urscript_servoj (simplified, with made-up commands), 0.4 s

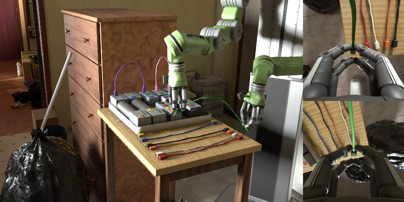R joints 1 17 55 28 47 -127 0, 600 -200 203, -3 4 -100, 72 69 1, 2, tips 19 -8 146, 18 10 146, -18 5 146, -18 -5 145. L joints -37 -48 71 70 31 -100 121, 336 6 95, 13 -9 -99, -60 -80 0, 2, tips 18 8 146, 18 -10 146, -18 -4 145, -18 6 146. Torso joints 812. Base. Camera 1674 410 636, -78 -54 -31, -56 83 0
right: servoj([0.0224, 0.2896, 0.9597, 0.4916, 0.8215, -2.2103, 0.0066])
right: rq_move(252)
right: set_thumb([0.019, -0.008, 0.146])
right: set_index([0.018, 0.010, 0.146])
right: set_middle([-0.018, 0.005, 0.146])
right: set_ring([-0.018, -0.005, 0.145])
left: servoj([-0.6465, -0.8442, 1.2441, 1.2138, 0.5378, -1.7508, 2.1128])
left: rq_move(251)
left: set_thumb([0.018, 0.008, 0.146])
left: set_index([0.018, -0.010, 0.146])
left: set_middle([-0.018, -0.004, 0.145])
left: set_ring([-0.018, 0.006, 0.146])
set_torso([0.812])
set_base([0.000, 0.000, 0.0000])

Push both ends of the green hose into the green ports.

right: servoj([0.0738, 0.3293, 1.1158, 0.2830, 1.0026, -2.2558, 0.4670])
right: rq_move(255)
right: set_thumb([0.019, 0.010, 0.137])
right: set_index([0.018, -0.016, 0.132])
right: set_middle([-0.018, -0.019, 0.132])
right: set_ring([-0.018, 0.018, 0.131])
left: servoj([-0.5313, -0.9854, 1.2993, 1.4471, 0.6240, -1.7193, 1.8111])
left: rq_move(255)
left: set_thumb([0.018, -0.010, 0.136])
left: set_index([0.018, 0.016, 0.132])
left: set_middle([-0.018, 0.019, 0.131])
left: set_ring([-0.018, -0.017, 0.132])
set_base([0.000, 0.000, 0.0001])
